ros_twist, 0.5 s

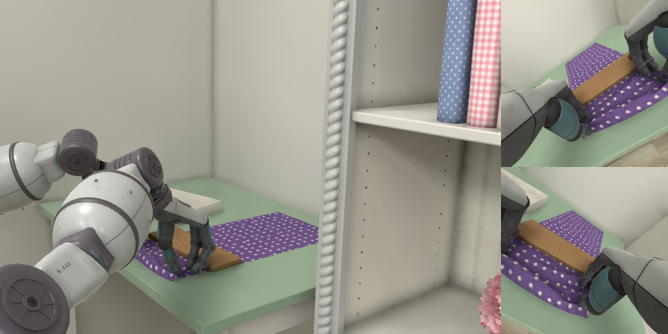R 776 -60 20, 1 0 -100, 100 0 1, 17, tips 22 39 153, 30 77 154, 6 77 155. L 756 140 21, 1 0 -100, -100 0 -1, 0, tips 21 -45 155, 30 -63 155, 6 -59 154. Base. Camera 199 -1044 496, 59 78 -22, 80 -60 2

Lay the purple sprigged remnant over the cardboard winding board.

right_twist: {linear: {x: -0.009, y: 0.001, z: 0.000}, angular: {x: 0.00, y: 0.00, z: 0.00}}
right_gripper: {position: 0.052}
right_thumb: {thumb_x: -0.001, thumb_y: -0.042, thumb_z: 0.000}
right_index: {index_x: 0.001, index_y: 0.032, index_z: 0.000}
right_middle: {middle_x: -0.001, middle_y: 0.029, middle_z: 0.001}
left_twist: {linear: {x: 0.000, y: 0.000, z: 0.000}, angular: {x: 0.00, y: 0.00, z: 0.00}}
left_gripper: {position: 0.000}
left_thumb: {thumb_x: 0.000, thumb_y: 0.000, thumb_z: 0.000}
left_index: {index_x: 0.000, index_y: 0.000, index_z: 0.000}
left_middle: {middle_x: 0.000, middle_y: 0.000, middle_z: 0.000}
cmd_vel: {linear: {x: 0.000, y: 0.000}, angular: {z: 0.000}}
